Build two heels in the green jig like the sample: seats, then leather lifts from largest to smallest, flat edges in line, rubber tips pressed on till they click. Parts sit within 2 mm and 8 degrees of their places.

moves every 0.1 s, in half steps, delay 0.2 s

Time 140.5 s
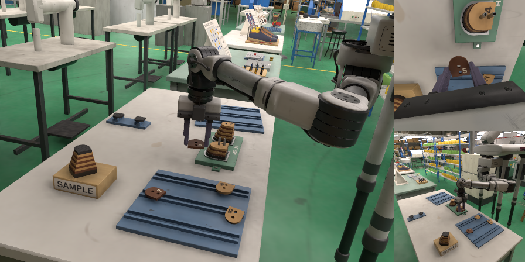C523 R512601470500600500599500510044e573551403

R538492543500420500500
R537492542502420499500
R539494541501420497500e488488508
R539494541501420497500e486486512
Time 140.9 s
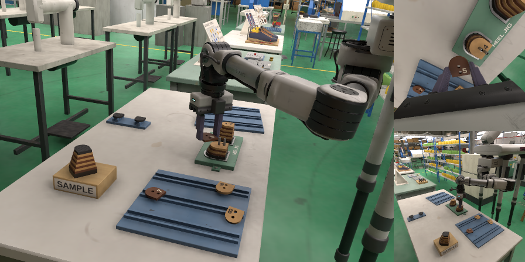C523 R520599479499600500578501562044e571547404

R536498540500426500500e486484512
R527504531500442500500e488490508
R520516521500460500500
R510520511500478500500
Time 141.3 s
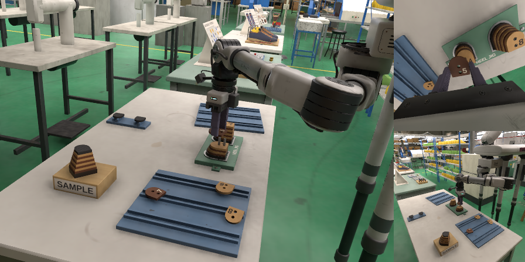C523 R527598486500600500541500591044e569545405

R502518504
R500512500
R500508500
hold
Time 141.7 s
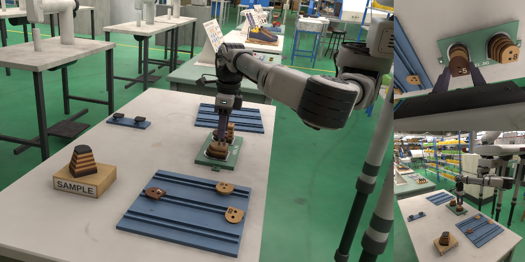C523 R530602489500600500522500597044e568546406

hold
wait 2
R500502500
R500506500
R500510500
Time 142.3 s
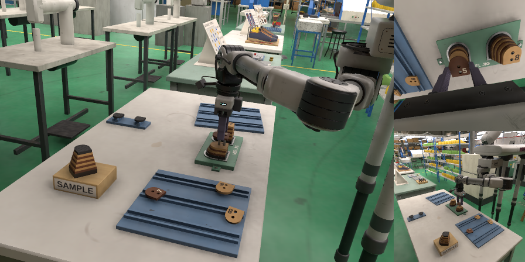C523 R530603489500600500523500597044e568546406

R500510500
R500512500
R500512500
R500512500
